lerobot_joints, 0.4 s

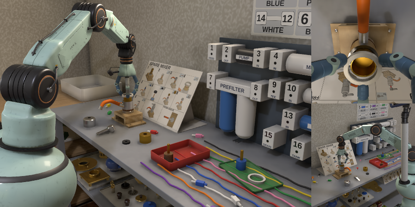R joints -30 48 61 -4 63 -24, 546 318 146, 0 0 -100, 57 82 0, 51, tips 0 -34 146, 29 17 146, -29 17 146. Torso joints 270. Base. Camera -345 -907 547, 63 72 -29, 75 -66 -1
{"j1.pos": -29.6, "j2.pos": 48.0, "j3.pos": 61.3, "j4.pos": -4.4, "j5.pos": 63.4, "j6.pos": -23.6, "grip.pos": 36, "thumb_x.pos": 0.0, "thumb_y.pos": -34.0, "thumb_z.pos": 146.0, "index_x.pos": 28.7, "index_y.pos": 16.8, "index_z.pos": 146.2, "middle_x.pos": -29.1, "middle_y.pos": 16.7, "middle_z.pos": 146.0, "t1.pos": 269.5, "forward.pos": 0.0, "left.pos": 0.0, "turn_left.pos": 0.0}

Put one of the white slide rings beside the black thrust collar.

{"j1.pos": -28.9, "j2.pos": 40.8, "j3.pos": 69.7, "j4.pos": -4.3, "j5.pos": 62.0, "j6.pos": -28.7, "grip.pos": 26, "thumb_x.pos": 0.0, "thumb_y.pos": -25.6, "thumb_z.pos": 143.4, "index_x.pos": 17.2, "index_y.pos": 10.5, "index_z.pos": 142.5, "middle_x.pos": -18.8, "middle_y.pos": 10.5, "middle_z.pos": 142.6, "t1.pos": 269.5, "forward.pos": 0.1, "left.pos": 0.0, "turn_left.pos": 0.0}
